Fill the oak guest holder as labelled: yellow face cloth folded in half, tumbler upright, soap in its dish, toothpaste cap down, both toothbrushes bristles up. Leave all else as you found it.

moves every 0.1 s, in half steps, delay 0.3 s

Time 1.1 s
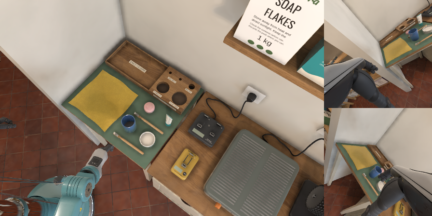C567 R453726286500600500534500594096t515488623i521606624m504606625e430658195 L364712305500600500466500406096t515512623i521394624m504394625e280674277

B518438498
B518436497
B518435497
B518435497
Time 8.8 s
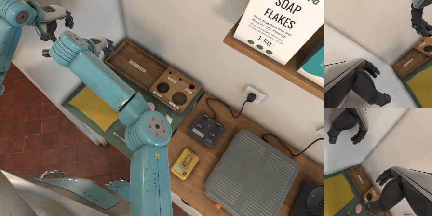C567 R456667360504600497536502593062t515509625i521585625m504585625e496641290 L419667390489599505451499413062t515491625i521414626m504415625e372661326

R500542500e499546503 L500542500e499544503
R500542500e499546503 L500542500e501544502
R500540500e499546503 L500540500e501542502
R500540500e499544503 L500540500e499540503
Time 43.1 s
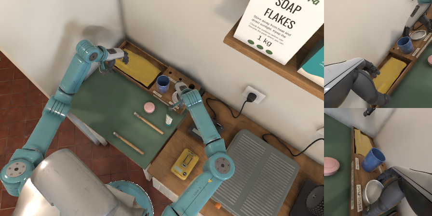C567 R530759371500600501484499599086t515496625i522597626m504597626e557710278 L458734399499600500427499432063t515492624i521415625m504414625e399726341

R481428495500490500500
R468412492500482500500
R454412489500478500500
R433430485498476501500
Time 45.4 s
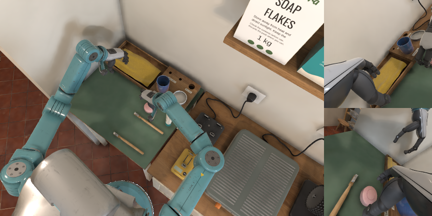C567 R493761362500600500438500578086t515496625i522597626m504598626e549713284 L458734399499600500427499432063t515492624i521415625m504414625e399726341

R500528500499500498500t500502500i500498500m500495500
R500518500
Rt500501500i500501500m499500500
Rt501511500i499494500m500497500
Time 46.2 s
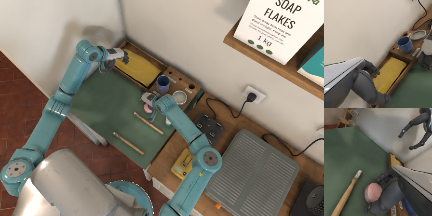C567 R493769362501600500438501578068t515507625i521589626m504589626e549717284 L458734399499600500427499432063t515492624i521415625m504414625e399726341

Rt500502500i500496500m500495500
Rt500503499i500494500m500495500
Rt500504500m500495500
Rt500504500i500495500m500495500
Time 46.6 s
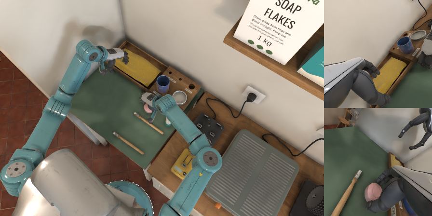C567 R493768362501600500438501578060t515510625i521586625m504585625e549717284 L458734399499600500427499432063t515492624i521415625m504414625e399726341

Rt500504500i500495500m500495500
Rt500499500i500495500m500499500
Rt500504500i500498500m500499500
Rt501515498i500492499m500496499
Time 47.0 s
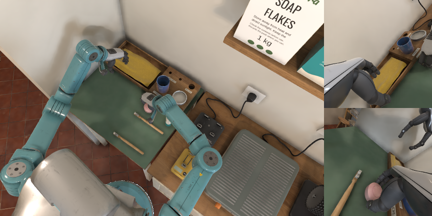C567 R493768362501600500438501578051t515513624i521580625m504579625e549717284 L458734399499600500427499432063t515492624i521415625m504414625e399726341

Rt502526495i500487498m500492498
Rt502527494i499484497m500491498
R500498500t502527494i499482496m500489497
R500488500
R502474499
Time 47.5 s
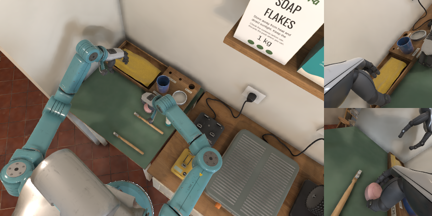C567 R493768362501600500438501578047t515515624i521577625m504578625e549717284 L458734399499600500427499432063t515492624i521415625m504414625e399726341

R507448501
R515426505
R525412507e511452500
R534408508e510450498
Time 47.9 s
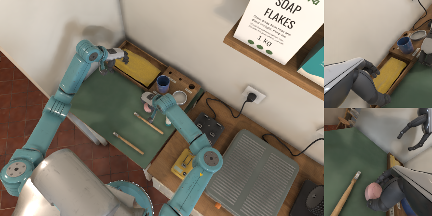C567 R493766362501600500438500578046t516516624i521577625m504577625e549716284 L458734399499600500427499432063t515492624i521415625m504414625e399726341

R544412512e509456496
R558422515
R575448518
R587476522
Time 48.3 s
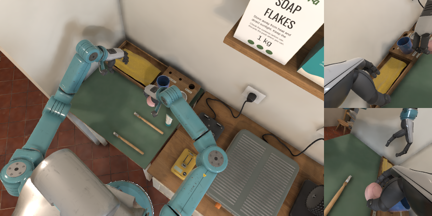C567 R498748363501600500438500578046t516516624i521577625m503577625e551706284 L458734399499600500427499432063t515492624i521415625m504414625e399726341

R590510523
R585538523
R570556518
R550562511
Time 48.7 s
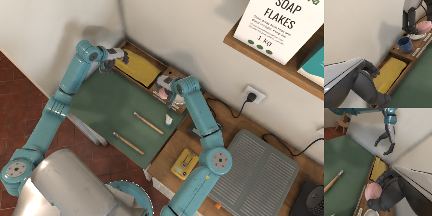C567 R514736367500600500438500578046t516516624i521577625m503577625e553701283 L458734399499600500427499432063t515492624i521415625m504414625e399726341

R528552505
R510534504t501527494m501490498
R501516502
hold
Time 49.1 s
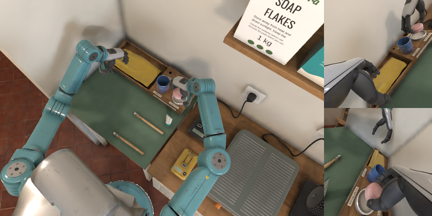C567 R529747370500600499437500578046t516516624i521577625m503577625e552707283 L458734399499600500427499432063t515492624i521415625m504414625e399726341

hold
hold
R502502499499500503500
R502506499499500507500
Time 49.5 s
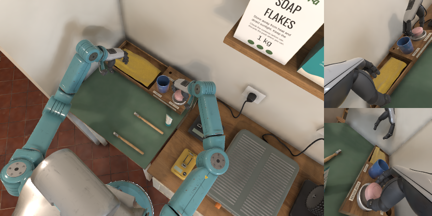C567 R530752371501600500438501578046t515516624i521577625m504577625e552709283 L458734399499600500427499432063t515492624i521415625m504414625e399726341

R502508499499500507500
hold
R500504500
R500508500
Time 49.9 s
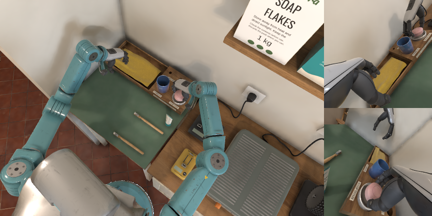C567 R531752371497600499438499578046t515516624i521577625m504577625e552710283 L458734399499600500427499432063t515492624i521415625m504414625e399726341

R500510500
R500510500
R500510500e500498500
R500512500
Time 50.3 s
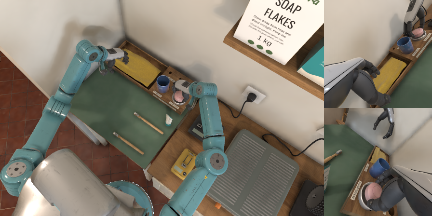C567 R531754371497600499438499578046t515516624i521577625m504577625e551711283 L458734399499600500427499432063t515492624i521415625m504414625e399726341

R500510500
R500506500
R500500500
hold
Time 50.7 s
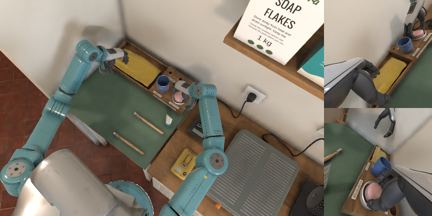C567 R531756371497600499438499578046t515516624i521577625m504577625e551711283 L458734399499600500427499432063t515492624i521415625m504414625e399726341

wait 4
Rt501518497i499488498m500493499
Rt500504500i500497500m500498500
Rt500499500i500501500m500501500
Rt500499500i500501500m500501500
Rt500499500i500502500m500502500
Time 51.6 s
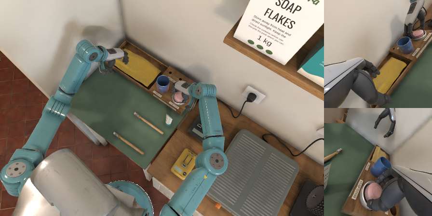C567 R531756371497600499438499578046t515516624i521577625m504577625e551711283 L458734399499600500427499432063t515492624i521415625m504414625e399726341

Rt500498500i500502500m500503500
Rt500494500i500507500m500508500
Rt500492500i500508500m500511500
Rt500494500m501511500
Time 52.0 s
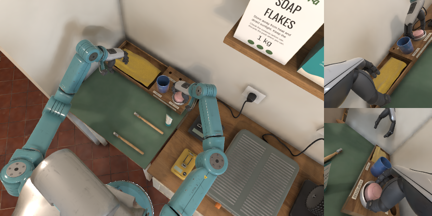C567 R531756371497600499438499578051t515513625i521579625m504579625e551711283 L458734399499600500427499432063t515492624i521415625m504414625e399726341

Rt500498500m501504500
R500496500m500499500
R500486500
R499472498499504503500
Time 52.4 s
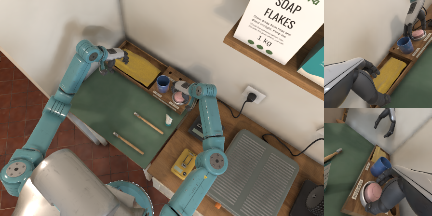C567 R531756371497600499438499578067t515506625i521586625m504589626e551711283 L458734399499600500427499432063t515492624i521415625m504414625e399726341

R498456490499518509500m500499500
R495450483502532514500
R494454476501542519500
R493462473500546522500
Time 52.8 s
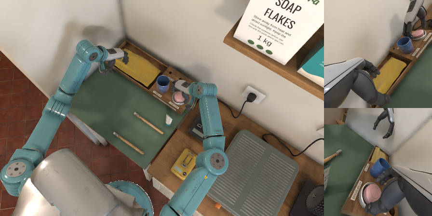C567 R531753370496600499439499579066t515506625i521587625m504588626e552710283 L458734399499600500427499432063t515492624i521415625m504414625e399726341

R490466472500548522500
R489470468501550523500e539486449
R488476466501550523500
R487482464499550524500
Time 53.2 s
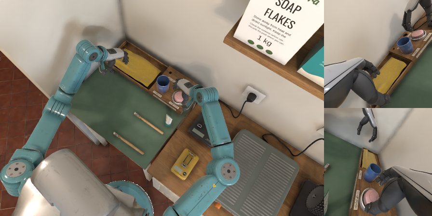C567 R529743366484599503464492593066t515506625i521587625m504588626e561708274 L458734399499600500427499432063t515492624i521415625m504414625e399726341

R486486462499550524500
R486492460501550523500
R485496459500548522500
R482500458498548522500
